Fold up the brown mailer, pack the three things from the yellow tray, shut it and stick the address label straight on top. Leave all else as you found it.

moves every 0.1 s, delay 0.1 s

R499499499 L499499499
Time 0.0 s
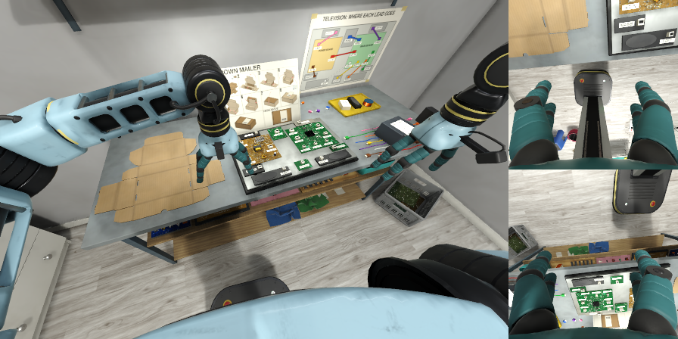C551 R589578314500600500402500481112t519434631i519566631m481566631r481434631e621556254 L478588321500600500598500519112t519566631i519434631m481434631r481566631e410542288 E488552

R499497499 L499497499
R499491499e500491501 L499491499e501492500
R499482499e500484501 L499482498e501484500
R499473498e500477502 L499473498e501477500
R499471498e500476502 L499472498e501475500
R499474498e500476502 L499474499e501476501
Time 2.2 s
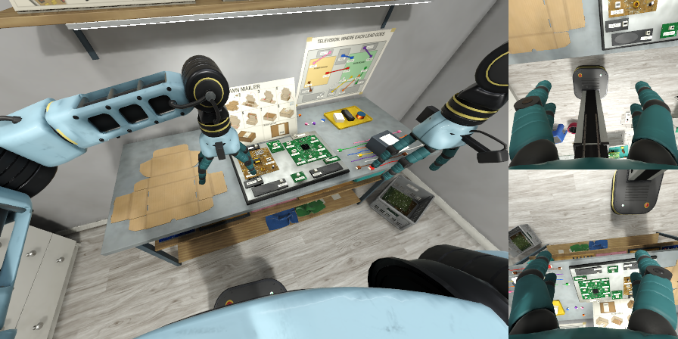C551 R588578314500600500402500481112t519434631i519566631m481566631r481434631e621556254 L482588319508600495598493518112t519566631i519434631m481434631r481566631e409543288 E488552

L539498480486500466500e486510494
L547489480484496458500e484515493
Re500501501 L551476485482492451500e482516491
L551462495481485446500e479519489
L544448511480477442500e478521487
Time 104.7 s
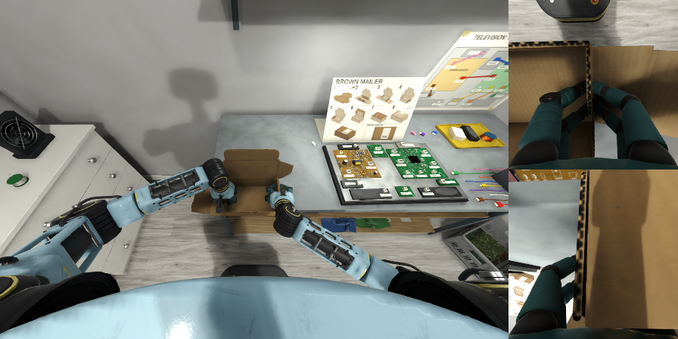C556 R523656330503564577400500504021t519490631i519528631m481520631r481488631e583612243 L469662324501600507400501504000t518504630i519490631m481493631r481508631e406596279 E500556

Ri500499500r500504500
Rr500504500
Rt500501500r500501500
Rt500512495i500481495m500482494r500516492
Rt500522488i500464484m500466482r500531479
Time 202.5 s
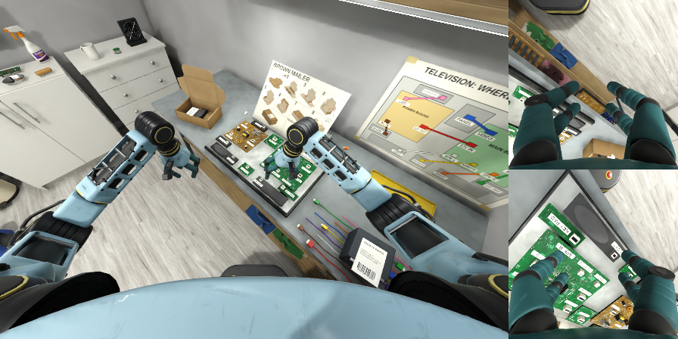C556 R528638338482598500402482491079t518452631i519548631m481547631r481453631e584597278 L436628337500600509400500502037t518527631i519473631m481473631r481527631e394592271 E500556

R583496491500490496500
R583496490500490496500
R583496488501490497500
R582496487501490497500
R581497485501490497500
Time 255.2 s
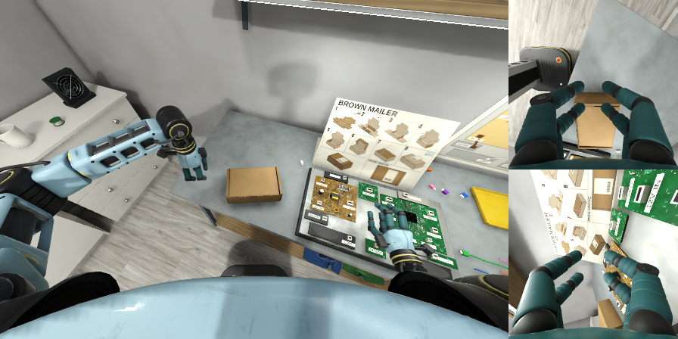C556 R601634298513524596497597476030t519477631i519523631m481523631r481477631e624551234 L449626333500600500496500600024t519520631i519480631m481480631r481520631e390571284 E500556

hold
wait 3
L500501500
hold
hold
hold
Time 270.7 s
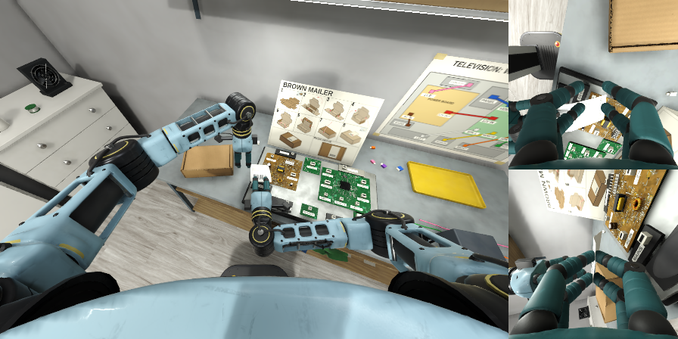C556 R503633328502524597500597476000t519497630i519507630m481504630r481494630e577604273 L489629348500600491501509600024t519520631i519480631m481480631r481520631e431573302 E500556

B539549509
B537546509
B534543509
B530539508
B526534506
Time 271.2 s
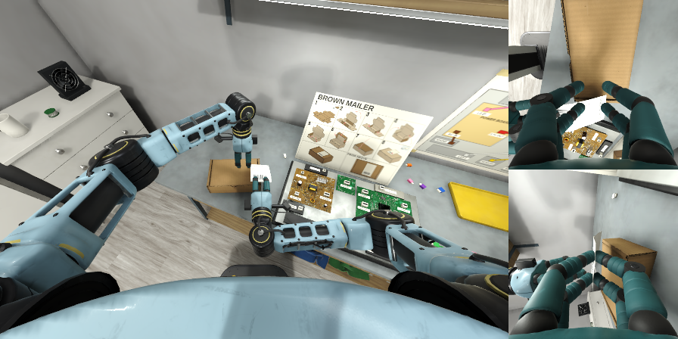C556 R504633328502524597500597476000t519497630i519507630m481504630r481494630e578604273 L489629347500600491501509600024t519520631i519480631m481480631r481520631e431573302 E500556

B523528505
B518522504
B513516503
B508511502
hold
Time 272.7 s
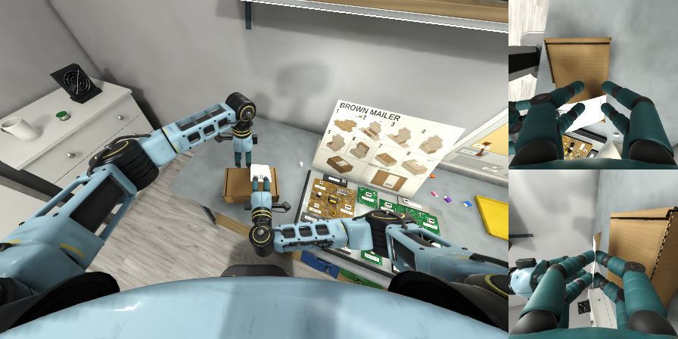C556 R503633329502524597500597476000t519497630i519507630m481504630r481494630e577604274 L489630348500600491501509600024t519520631i519480631m481480631r481520631e431573303 E500556

R490513500 L522517495494499500500
R490513499499498500500 L524518495494499500500
R493513497495499500500 L521520494496499500500
R496512495490499500500 L516520494
R498512494487500500500 L511521493
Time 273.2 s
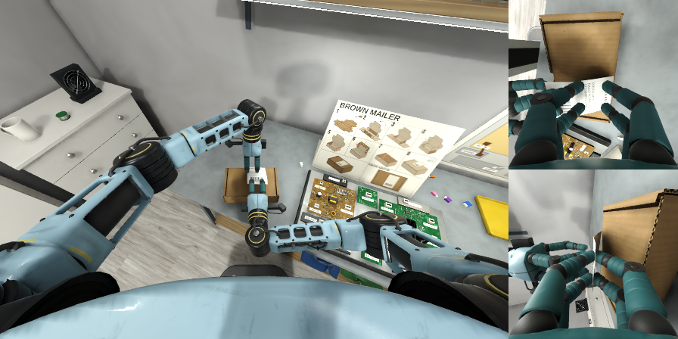C556 R500639328500528596500596472000t519497630i519507630m481504630r481494630e574605273 L497637346500599483500517599024t519520631i519480631m481480631r481520631e442575302 E500556

R499511494486500500500 L509521494
R499507495489500500500 L506519495
L503518496
R500501498 L501518497
L500517497
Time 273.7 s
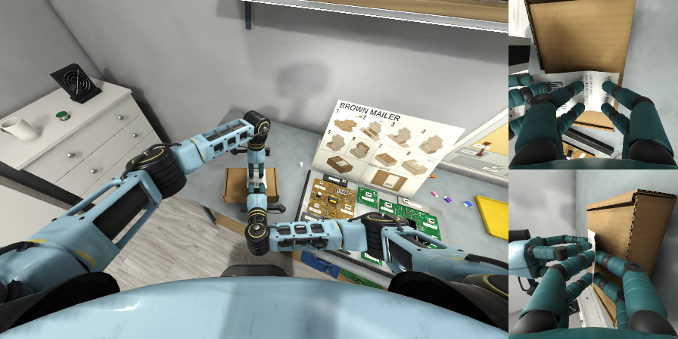C556 R500642327500541591500591459000t519497630i519507630m481504630r481494630e574605273 L500645344500599483500517599023t519519631i519480631m481480631r481520631e446578301 E500556

Rt500518490i500473482m500471480 L500512498
hold
Lt500503501r500502501
L499510497t500504501
Lt500505502i500499501r500503502
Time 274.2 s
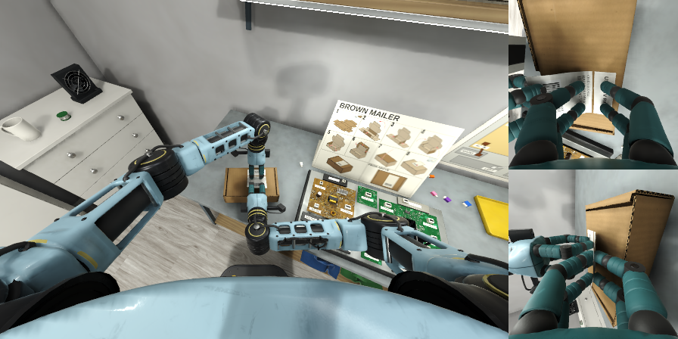C555 R500642327500541591500591459000t519496631i519506629m481504630r481494630e575605273 L500646345500599484500516599021t519517630i519480631m481480631r481518630e447578301 E500556

Lr500504502
Rt500510495i500486493m500484491r500513493 Lt500506502
Rt500501500i500501500m500501500r500501500
Rt500498500i500502500m500502500r500498500 Lt500507503r500505503
Rt500496500i500504500m500504500r500496500
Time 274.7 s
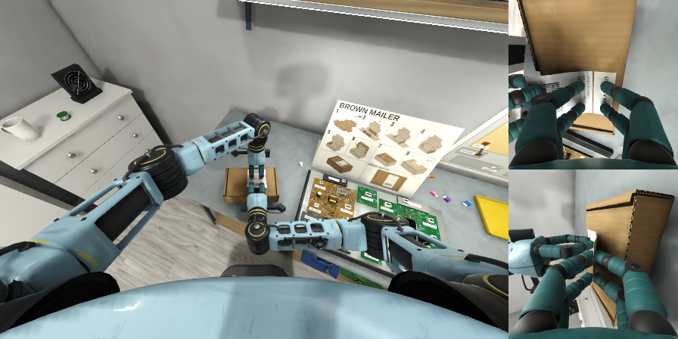C555 R500642327500541591500591459000t519495631i519509630m481506631r481493630e575605274 L500646345500599485500515599021t519517630i519480631m481480631r481518630e446578302 E500556

Rt500489500i500508500m500509500r500491500 Lt500508503
Rt500490500i500510501m500510500 Lt500509503r500506503
Rt500494500i500507501m500510500r500496501
Rm500507500 Lt500510503r500507503
Ri500500501r500500501
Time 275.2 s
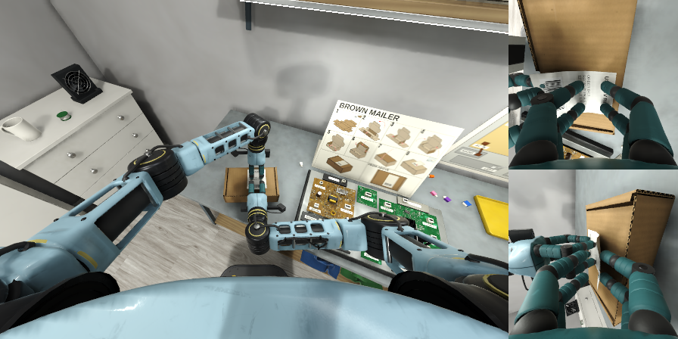C555 R500642328500541591500591459017t519485631i519518631m481518631r481485631e575605274 L500646346500599485500515599022t519518631i519480632m481480631r481519630e446578302 E500556

Ri500499500 Lt500510502r500507503
Ri500499500m500501500 Lt500511502
Rm500499500 Lr500507503
R500500500498500500500m500498500 Lt500511503r500508503
R500501498493500500500m500497500
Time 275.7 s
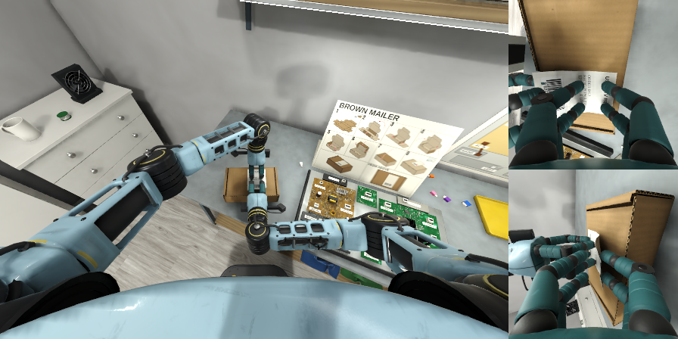C555 R500642328500541591500591459017t519485631i519518631m481519631r481485631e575605274 L500646345501599485499515599023t519519631i519480632m481480631r481519631e446578302 E500556

R500501497489500500500i500498500 Lt500512503
R500501496487500500500m500497500
R500500494489500500500
R500499491m500497499 Lr500509503
R499498488496499500500m500497499 Lt499513503
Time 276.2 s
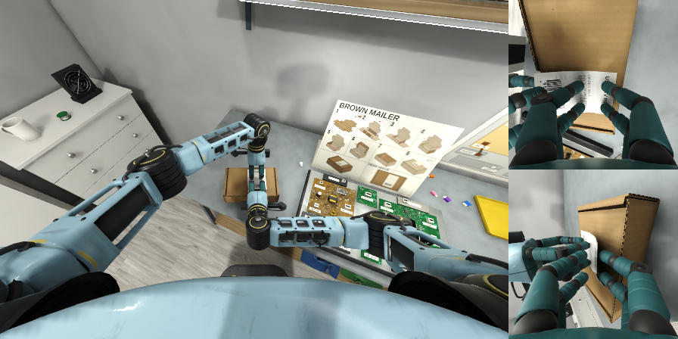C555 R500643326501553585500585447015t519485631i519516631m481516632r481485631e575605274 L500646345500599485499515599022t519518631i519480632m481480631r481519631e446578302 E500556

R499498485 L499510498
R499498485 Lt499514503r500510504
Rm500501500 Lt499514503r500510504
hold
Lr500509503
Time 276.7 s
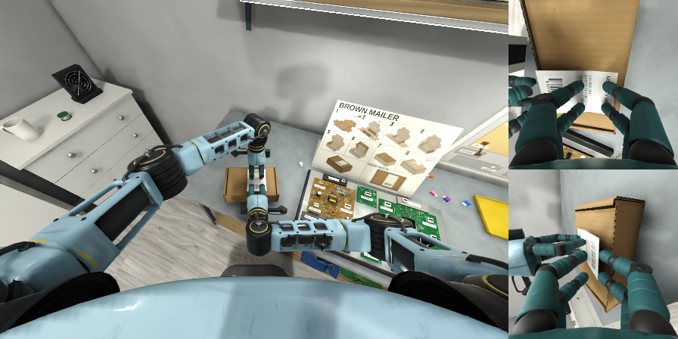C555 R500642322500554584500584446015t519485631i519516631m481515631r481485631e576605274 L500646346500599485499515599025t518520631i519480632m481480631r481520631e446578302 E500556

hold
Lt500512503
hold
hold
R500501502 Lt500512502
R500502503
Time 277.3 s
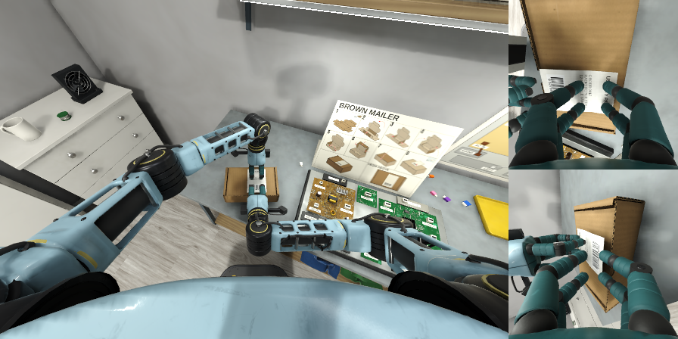C555 R500642322500554584500584446015t519485631i519516631m481515631r481485631e576605274 L500646345500599485499515599025t518521631i519480632m481480631r481520631e446578302 E500556

hold
Lr500509502
hold
R500501502
hold
Lt500511502
R502499495
R506497486
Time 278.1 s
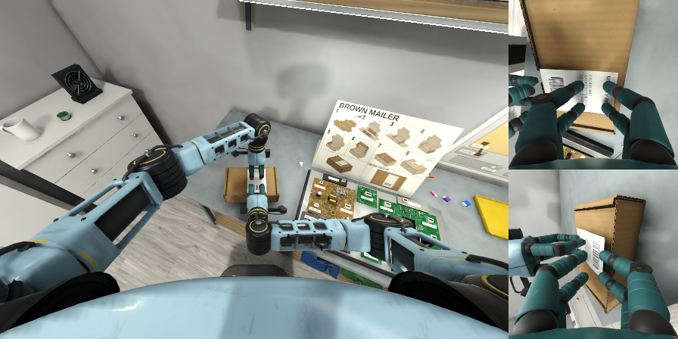C555 R500642322500554584500584446015t519485631i519516631m481515631r481485631e576605273 L500646345500599485500515599025t518521631i519480632m481480631r481520631e446578302 E500556

R512496481 L499510499502500500500
R518496481 L499510498508500500500t501511503
R525496485 L499510497513500500500
R529497489 L499509497515501500500
R540498493 L498508498512501500500
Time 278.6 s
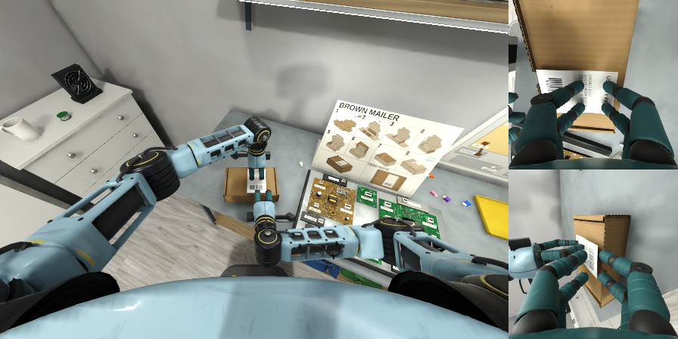C555 R507640315500555584500584445015t519485631i519516631m481515631r481485631e583604270 L500646345500600498500502600026t519521632i519480632m481480631r481521631e439580302 E500556

R552499498 L498507499507500500500
R554500501e549471488 L498503501t500508502
R549501504 L499499501t500506501r500505501
R539501505 L498495499t500505501r500503501
R531501505 L498492495t500502500r500501500
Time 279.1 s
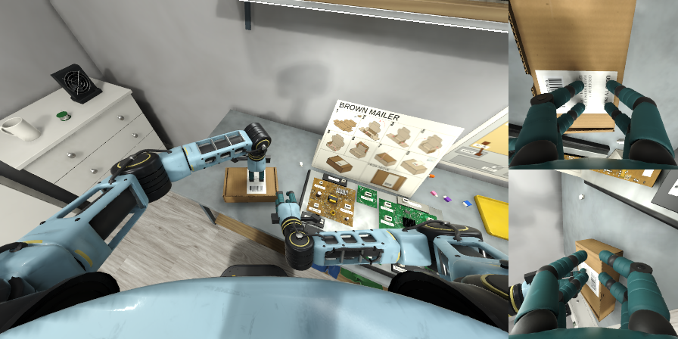C556 R526640314499555584500584445015t519485631i519516631m481515631r481485631e601594264 L500646344500600505500495600032t519528633i519480632m481480631r481526633e436580301 E500556

R523500503 L499491487t500498499r500497499
R516499500 L499492480t500493498r500494498
R510499500 L500496474t500493498
R505500500 L500500473r500496499
L499504477
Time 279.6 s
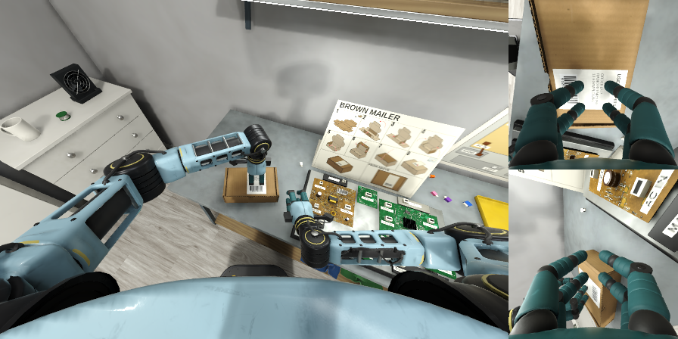C556 R533640315500555584500584445015t519485631i519516631m481515631r481485631e606589261 L500644337500600505499495600026t519521631i519479632m481480631r481521631e431581300 E500556

L499507482
L499510488
L500513493
L500511497
hold
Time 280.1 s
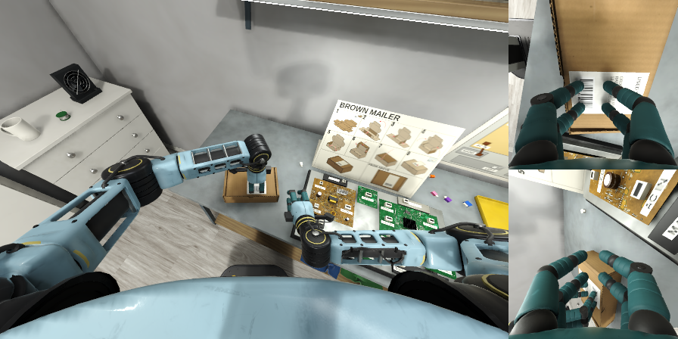C556 R534640315500555584500584445015t519485631i519516631m481515631r481485631e606589261 L500647332500600504500496600025t519521631i519480631m481480631r481521631e430583299 E500556

L499506499
hold
Li500499500r500499500
hold
Lr500498500
Lt499499500i500499501m500499501
Li500501500m500501500r500497499
Lt500496499i500506499m500507499r500492498
R499499499 Lt500493498i500511497m500512497r500487496
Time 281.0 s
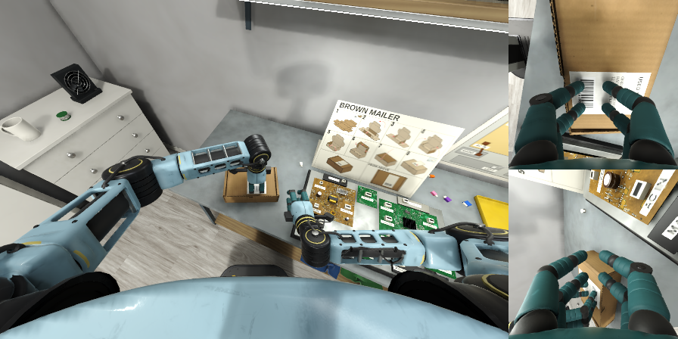C555 R534640315500555584500584445015t519485631i519516631m481515631r481485631e606589262 L500647332500600504500496600024t518520631i519480630m481481631r481520631e430583299 E500556

R499499498 Lm500510497r500491497
Lt500497499i500505498m500506498r500497499
Lt500501501i500498501m500498501r500503501
Lt500503502i500495502m500495502r500505502
Li500495502m500494502r500505502
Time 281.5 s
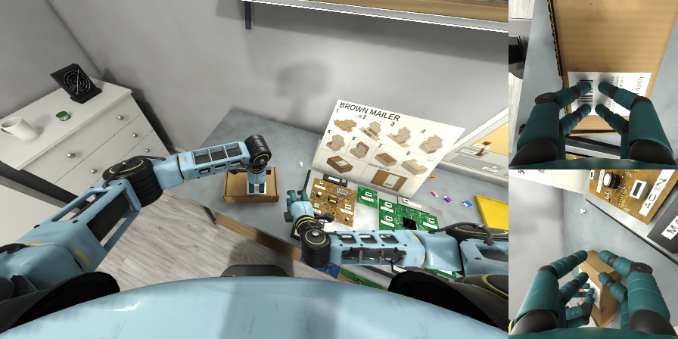C556 R533640315500555584500584445015t519485631i519516631m481515631r481485631e606589261 L500648332500600505500495600009t519514629i519489628m481489628r481512628e430583299 E500556

Lt500504502i500494502m500494502r500505502
Rt500492500i500508500m500508500r500492500 L498500499m500494502
Rt500480500i500519500m500520500r500480500 L496489499t500511502i500488502m500488502r500512502
Rt500474500i500526500m500526500r500473500 L491477500499500500500t500521502i500477502m500477502r500522502
R501499500 L483464499497500500500t500524501i500475501m500475501r500525501
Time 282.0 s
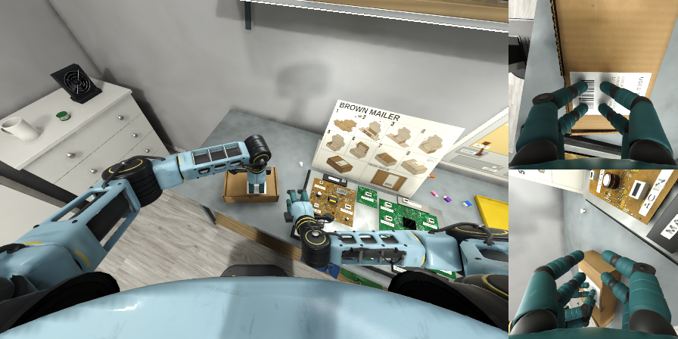C556 R533640315500555584500584445040t519471632i519527631m481527632r481473632e606589261 L499646332500600504500496600026t518522631i519480630m481480630r481520631e429582299 E500556

R502499499r500488499 L472459497495500500500i500481500m500481500r500519500
R505499500 L458461494t500509499
R507500502 L446465492
R510500503 L436470490
R511500503 L429475489
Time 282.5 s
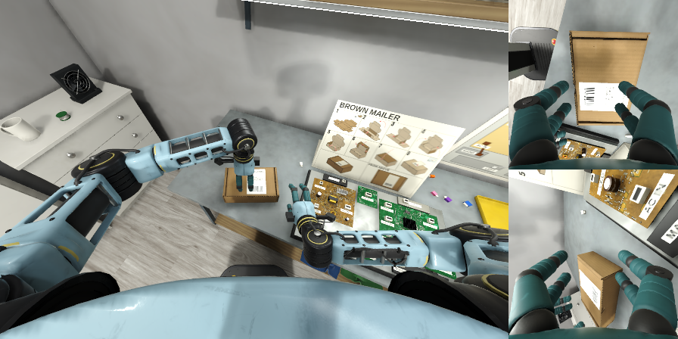C556 R535640315500555584500584445070t519457631i519543631m481542631r481457631e608587260 L485631330500600501499499600069t518543631i519458631m481458631r481542631e413576297 E500556

R512499503 L427477488
R513499504 L426478487
R513499504 L426478487
R512500504 L432480488
R508500502 L453487491
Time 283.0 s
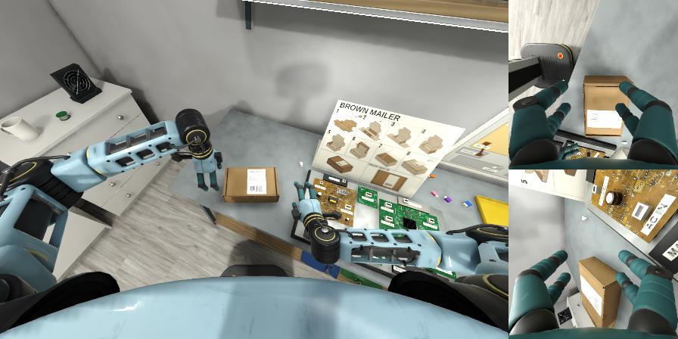C556 R541640317500555584500584445070t519457631i519543631m481542631r481457631e612583258 L456622327501600501499499600070t518543631i519458631m481457631r481543631e389569284 E500556

L474493495
hold
hold
hold
hold
